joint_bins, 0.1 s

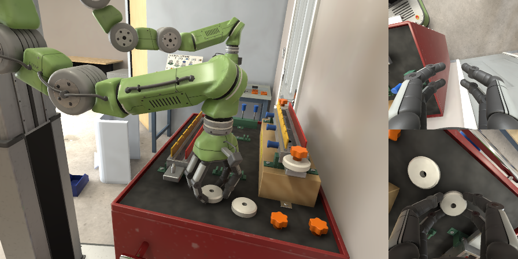R joints 9 -11 63 53 131 133 -83, 504 -266 981, 0 0 -100, -91 -42 0, 35, tips 19 -25 146, 18 25 146, -18 26 146, -18 -24 146. L joints 23 31 46 30 129 137 -9, 599 419 1088, 0 -1 -100, 40 92 -1, 30, tips 19 23 146, 18 -23 146, -18 -23 146, -18 23 147. Torso joints 843. Base. Camera 463 -734 1315, -1 93 -37, 100 3 5

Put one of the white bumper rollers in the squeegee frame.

128 124 138 128 121 138 124 39 128 128 128 128 128 128 128 128 128 128 128 128 128 128 128 128 128 128 128 60 128 128 128 128 128 128 128 128 128 128 128 128 128 128 128 128
